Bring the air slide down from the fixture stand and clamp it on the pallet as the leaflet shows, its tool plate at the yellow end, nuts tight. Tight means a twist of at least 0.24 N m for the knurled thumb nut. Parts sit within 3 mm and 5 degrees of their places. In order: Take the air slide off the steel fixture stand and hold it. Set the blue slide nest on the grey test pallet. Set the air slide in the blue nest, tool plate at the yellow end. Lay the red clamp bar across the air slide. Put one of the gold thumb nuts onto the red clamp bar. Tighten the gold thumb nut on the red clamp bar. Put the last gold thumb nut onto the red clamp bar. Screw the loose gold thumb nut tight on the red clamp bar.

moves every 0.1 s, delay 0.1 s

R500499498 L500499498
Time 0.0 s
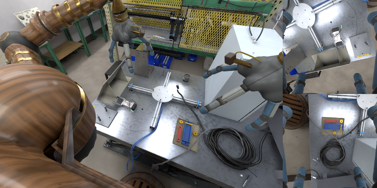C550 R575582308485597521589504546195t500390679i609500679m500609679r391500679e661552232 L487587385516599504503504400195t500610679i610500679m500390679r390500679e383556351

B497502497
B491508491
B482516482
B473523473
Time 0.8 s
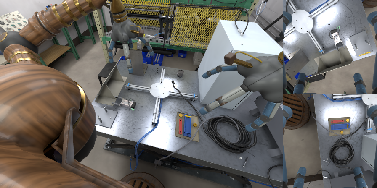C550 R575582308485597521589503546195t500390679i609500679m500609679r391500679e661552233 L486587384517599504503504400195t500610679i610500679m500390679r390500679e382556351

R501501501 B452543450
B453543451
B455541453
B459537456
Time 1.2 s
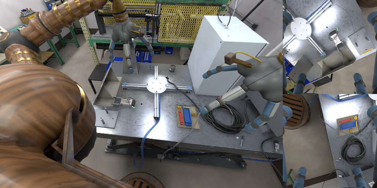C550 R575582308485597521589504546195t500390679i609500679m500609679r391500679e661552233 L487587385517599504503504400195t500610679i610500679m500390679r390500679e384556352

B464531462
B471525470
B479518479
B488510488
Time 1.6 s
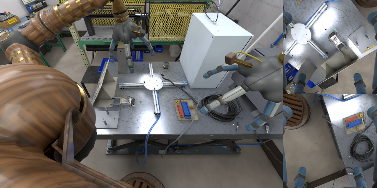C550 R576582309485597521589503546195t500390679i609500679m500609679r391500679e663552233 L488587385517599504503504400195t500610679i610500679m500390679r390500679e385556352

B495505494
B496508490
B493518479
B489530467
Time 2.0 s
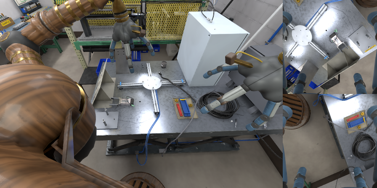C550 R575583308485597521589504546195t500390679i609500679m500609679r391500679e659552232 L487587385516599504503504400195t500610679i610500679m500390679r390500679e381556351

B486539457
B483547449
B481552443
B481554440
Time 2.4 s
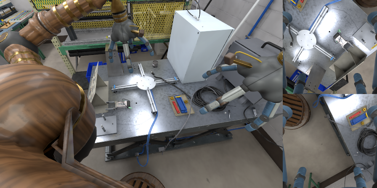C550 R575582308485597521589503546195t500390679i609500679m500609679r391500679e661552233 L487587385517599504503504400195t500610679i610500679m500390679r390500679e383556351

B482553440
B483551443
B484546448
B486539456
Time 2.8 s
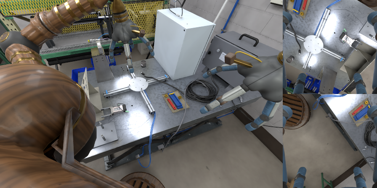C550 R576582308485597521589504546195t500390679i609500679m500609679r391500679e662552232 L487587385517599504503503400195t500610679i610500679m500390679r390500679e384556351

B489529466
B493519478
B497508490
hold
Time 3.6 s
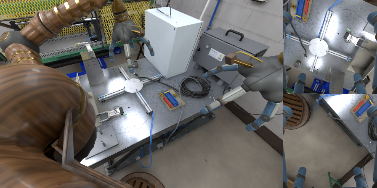C550 R575582308485597521589504546195t500390679i609500679m500609679r391500679e660552232 L487587385516599504503504400195t500610679i610500679m500390679r390500679e382556351

hold
hold
hold
hold
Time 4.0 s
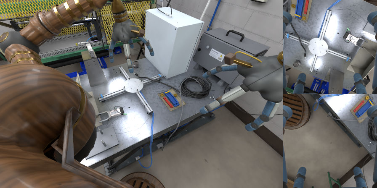C550 R575582308485597521589503546195t500390679i609500679m500609679r391500679e661552232 L487587385517599504503504400195t500610679i610500679m500390679r390500679e383556351

L491501508502499500500e492488491
L479504519505497499500e483487482
L468507528512493498500e475499475
L462509534520489498500e473515473
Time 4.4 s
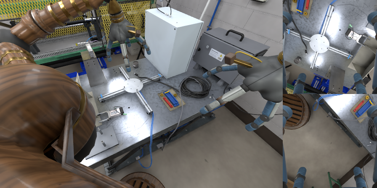C550 R575582308485597521589504546195t500390679i609500679m500609679r391500679e661552232 L479589393517598513508512401195t500610679i610500679m500390679r390500679e376553344

L461509535524485498500e474527473
L463510535524482498500
L463510536525481498500
L463510537525481498500
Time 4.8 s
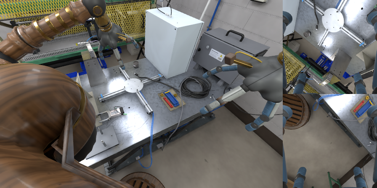C550 R575582308485597521589504546195t500390679i609500679m500609679r391500679e661552232 L463594411512586549532544416195t500610679i610500679m500390679r390500679e366565332

L461511538525481498500e488531479
L460512540524481498500e492533483
L459512541521482497500e496535487
L458512542517483496500e500533492
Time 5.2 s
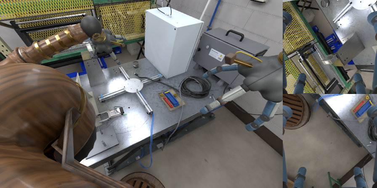C550 R575582308485597521589504546195t500390679i609500679m500609679r391500679e661552233 L445598431497565576554565446195t500610679i610500679m500390679r390500679e361579324

L457512544508486495500e503523499
L457511545499488492500e506513506
L456510545493489491500e509503514
L456511545491489490500e512497520
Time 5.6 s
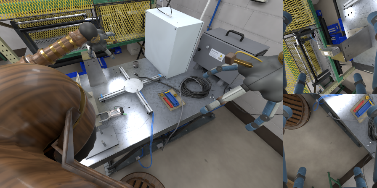C550 R576582308485597521589504546195t500390679i609500679m500609679r391500679e661552232 L426604451489565575570559459195t500610679i610500679m500390679r390500679e363585325

L457512545491488491500e515496524
R500499498 L457511545493487493500e519493529
L458512545494486495500e522493531
L458513544495485497500e526493534
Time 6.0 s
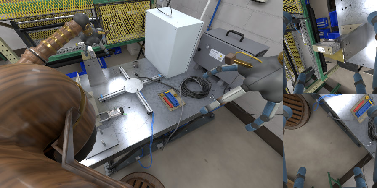C550 R575582308485597521589503546195t500390679i609500679m500609679r391500679e661552232 L407610471485576563583545466195t500610679i610500679m500390679r390500679e370582336

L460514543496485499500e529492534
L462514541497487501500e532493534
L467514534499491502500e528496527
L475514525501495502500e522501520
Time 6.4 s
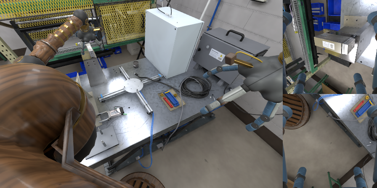C550 R575582308485597521589503546195t500390679i609500679m500609679r391500679e661552232 L390617489475580555588542479195t500610679i610500679m500390679r390500679e382578349

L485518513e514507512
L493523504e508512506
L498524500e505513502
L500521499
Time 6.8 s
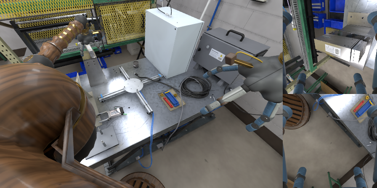C550 R575582308485597521589503546195t500390679i609500679m500609679r391500679e661552232 L385627493473579555588543481195t500610679i610500679m500390679r390500679e385582351

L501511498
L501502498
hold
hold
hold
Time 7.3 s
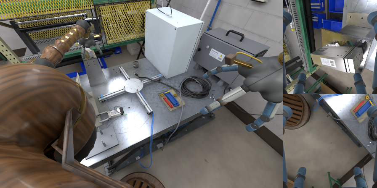C550 R575582308485597521589504546195t500390679i609500679m500609679r391500679e661552232 L385630493473579555588544481195t500610679i610500679m500390679r390500679e385584351

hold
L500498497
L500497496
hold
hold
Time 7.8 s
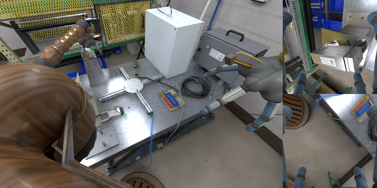C550 R575582308485597521589504546195t500390679i609500679m500609679r391500679e661552232 L385630492473579555588544481195t500610679i610500679m500390679r390500679e385584351

hold
L499498497500496500500t500497500i496500500m500503500r503500500
L497498494500490500500t500491500i491500500m500509500r509500500
L496499492500485500500t500488500i488500500m500512500r512500500
L494499491500482500500t500490500i489500500m500511500r511500500
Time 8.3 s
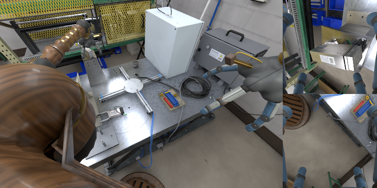C550 R575582308485597521589504546195t500390679i609500679m500609679r391500679e662552232 L384630491468579552590543490187t500604679i603500679m500397679r396500679e387584352

L494500492500484500500t500493500i489500500m500511500r511500500
L497501494500488501500t500495500i489500500m500511500r511500500e512496510
L498501495500493501500t500495500i489500500m500511500r511500500
L499500497t500494500i489500500m500511500r511500500
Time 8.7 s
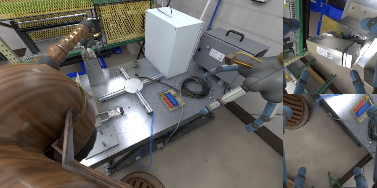C550 R575582308485597521589504546195t500390679i609500679m500609679r391500679e661552232 L382631489457579545590544509163t500593679i589500679m500411679r410500679e390583355

L500500498t500493500i489500500m500511500r511500500
L501501498t500492500i488500500m500511500r511500500
L501501498t500491500i488500500m500511500r512500500
L501501498t500491500i488500500m500512500r512500500
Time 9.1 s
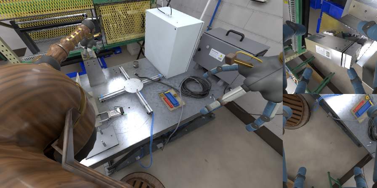C550 R575582308485597521589504546195t500390679i609500679m500609679r391500679e661552232 L381632488457579544589544510142t500585679i576500679m500423679r423500679e390583355

L500501498t500491500i488500500m500512500r512500500
L500501498t500491500i488500500m500512500r512500500
L500501498t500491500i488500500m500512500r512500500
L501501498t500489500i488500500m500512500r512500500
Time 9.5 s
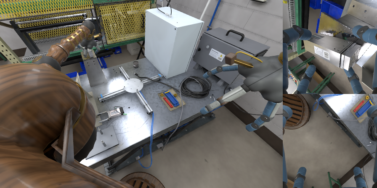C550 R575582308485597521589504546195t500390679i609500679m500609679r391500679e661552232 L381633488457579544589544510116t500573679i562500679m500437679r438500679e390584355

L501501498t500488500i488500500m500512500r512500500
Lt500488500i487500500m500513500r513500500
L500500498t500488500i487500500m500513500r513500500
L500501498t500487500i487500500m500513500r513500500
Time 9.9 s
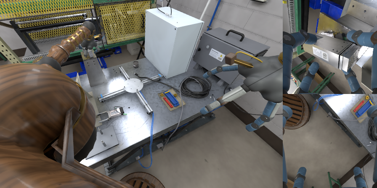C550 R575582308485597521589504546195t500390679i609500679m500609679r391500679e661552232 L382634488457579544589544510088t500559679i547500679m500452679r452500679e390585355

L500501498t500487500i487500500m500513500r513500500
L500501498t500487500i488500500m500513500r513500500
L501501498t500487499i499500499m500506499r506500499
L501501498t500487500m500500499r500500499
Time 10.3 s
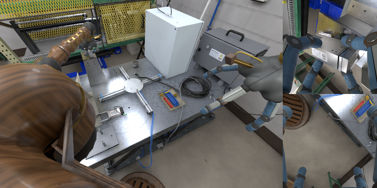C550 R575582308485597521589504546195t500390679i609500679m500609679r391500679e661552232 L381635488457579544589544510059t500543679i536501680m499465680r465499680e390585355

L501501499t500498499i492499497m501506497r506501497
Lt500492496i478499492m501520492r519502492
Lt500485491i467499485m501534484r532502485
Lt500479489i464497481m502537480r537502480
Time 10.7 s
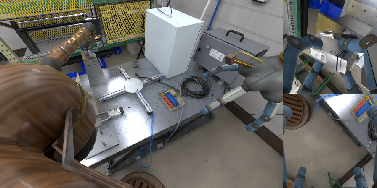C550 R575582308485597521589504546195t500390679i609500679m500609679r391500679e661552232 L381636489457579544589544510049t500537678i533503678m497468678r468497678e390586355

Li467493482m506532482r533506482
Li470490483m510528483r529510483
Li471488483m511527484r527513484
Lm512527484r527514484
Li471487483m513527484r527515484
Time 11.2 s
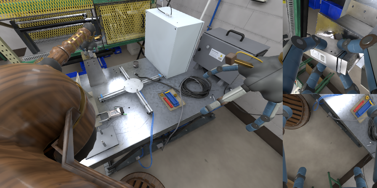C550 R575582308485597521589504546195t500390679i609500679m500609679r391500679e662552231 L381636488457579544589544510042t500535677i529507677m493473677r474492677e390586354

Lt500480490i470486483r527517484
Rt500503500i498500500m500498500r502500500 L501496498
Rt500508500i492500500m500492500r508500500 L501486497i470484483m515527484r527519484
Rt500512500i488500500m500488500r512500500 L502476496
Rt500510500i489500500m500489500r511500500 L509472489i470483482m516527484r527521484e496488499
Rt500508500i489500500m500489500r511500500 L519474479500501500500i469482482e491492494
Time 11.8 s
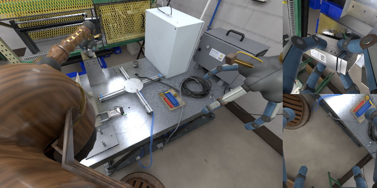C550 R576582307485597521589504546179t500400679i599500679m500599679r401500679e662552231 L382631487457579544590543510042t500535677i529507677m493473677r474493677e389583353

Rt500505500i489500500m500489500r511500500 L531478468500503500500i469481481m517527483r527523483e485499487
Rt500505500i489500500m500489500r511500500 L540482460500505500500e483504484
Rt500506500i489500500m500489500r511500500 L545487455500506500500t499479489i469480481m518527484r527524483e484506484
Rt500507500i489500500m500489500r511500500 L547489453500506500500e487506486
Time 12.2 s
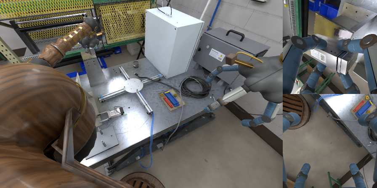C550 R576582307485597521589504546159t500408679i587500679m500587679r413500679e662552231 L397623474460579547590543504042t500535677i529507677m493473677r473493677e380584346

Rt500508500i489500500m500489500r511500500 L548491452499506500500t499480490i469478481m520527484e491507489
Rt500508500i489500500m500489500r511500500 L548492453499506500500e494506492
Rt500509500i489500500m500489500r511500500 L548492453499506500500e496504495
Rt500509500i488500500m500488500r512500500 L547493453500506500500t499480490i469477480m521527483e499504498
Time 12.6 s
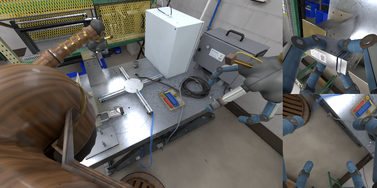C550 R575582308485597521589504546136t500418679i574500679m500574679r426500679e661552232 L418621454464579550590544496043t500535677i529507678m494473677r473493677e375587340

Rt500509500i488500500m500488500r512500500 L546493454500505500500e502505501
Rt500509500i488500500m500488500r512500500 L544494456499505500500t499480489m522527482r526524483e505505504
Rt500510500i488500500m500488500r512500500 L539495462499504500500e504497506
Rt500512500i487500500m500487500r513500500 L532496469499503500500t499480489m523528482e503483508
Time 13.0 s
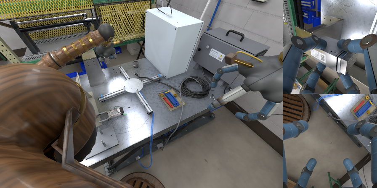C550 R575582308485597521589504546111t500429679i560500679m500560679r440500679e661552232 L437619436469578553589544488043t500535677i529507678m494473677r473493677e375588341

Rt500512500i487500500m500487500r513500500 L524496476t499480490e504482509
Rt500512500i487500500m500487500r513500500 L516496482t499480490e504483508
Rt500513500i494500500m500494500r506500500 L509497490t499480490e502490505
Rt500513499i494500499m500494499r506500499 L503496496t499480490e501495503
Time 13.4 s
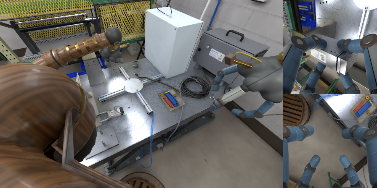C550 R575582308485597521589504546081t500444679i545500679m500545679r455500679e661552232 L446618427469579553589544486043t500536677i529507678m494473677r474493677e376581343

Rt500513500i496500500m500496500r504500500 Lt499480490e501498502
Rt500503499i493500498m500493498r507500498 Lt499480490
Rt500508497i483500494m500483494r517500494 Lt499480490
Rt500503500i499500500m500499500r501500500 L501497497501500500500t499480490
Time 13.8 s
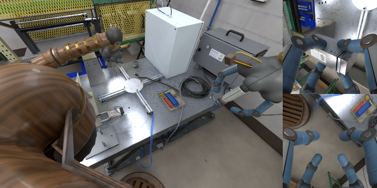C550 R575582308485597521589504546063t500456679i539500678m500539678r461500678e661552232 L446619427470579553589543486043t500536677i529507678m494473677r474493677e376581342

R501499497t500507498i495500498m500495498r505500498 Lt499480489
R501499495t500498502i508500503m500508503r492500503 Lt499480490
Rt500500501 Lt499480490
Lt499480490
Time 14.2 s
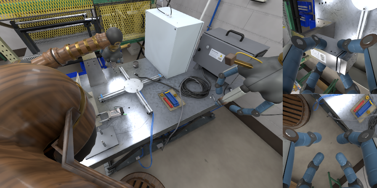C550 R575582307485597521589504546055t500461678i535500677m500535677r465500677e661552231 L446619427470579553589543486043t500536677i529507678m494473677r474493677e376581342

Lt498480490
Lt498479490
Lt498479489 B500500501
Lt498480490r527524483 B500500506
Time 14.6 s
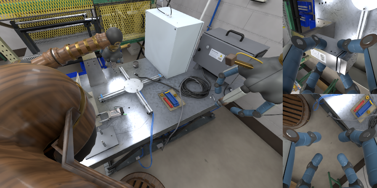C550 R575582307485597521589504546059t500461679i539500679m500539679r461500679e661552231 L446619427470579553589543486043t500535677i529507678m494473677r474493677e376581342

Lt498480490 B499499513
Lt498480490 B499498522
Lt498479489 B498498530
Lt498479489 B498497538
